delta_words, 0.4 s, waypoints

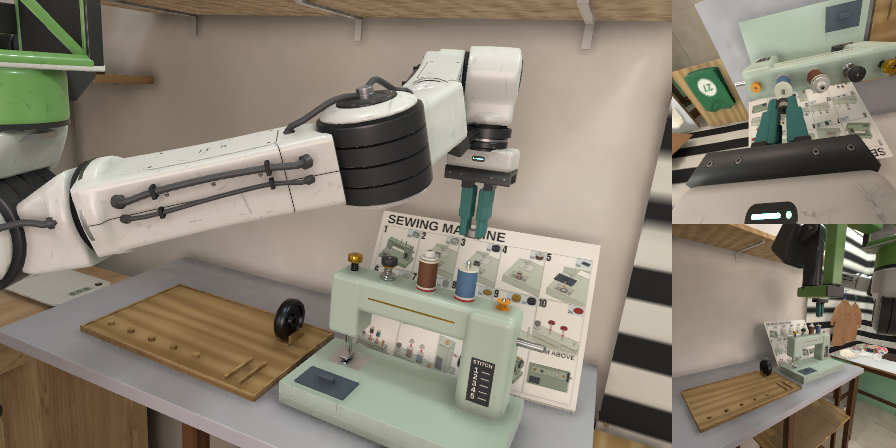R 222 212 777, 0 100 0, -87 0 50, 13. Base. Camera 540, 2 27 96, 100 -6 0

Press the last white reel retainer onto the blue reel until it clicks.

R right 1 down 40 near 2 tipaway 0 close 6 B500500500
